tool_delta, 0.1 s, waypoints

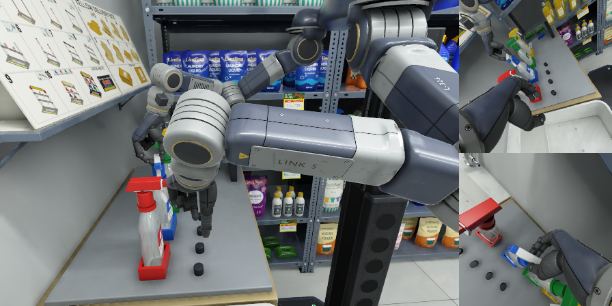R -222 278 681, 26 96 7, -94 27 -23, 14, tips 15 31 124, 24 59 125, 7 60 125, -10 41 57, -22 41 52. L -53 281 382, 0 100 0, 30 0 -96, 38, tips 15 -20 124, 23 -73 125, 6 -73 125, -10 -41 66, -21 -39 60. Base. Camera 563, 0 36 93, 100 1 0

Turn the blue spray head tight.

R500500500501520571486t503526489i498488495m499487493r500500500l500500499 L500500500500500500499t500499500i500500500m500500500r500500500l500500500
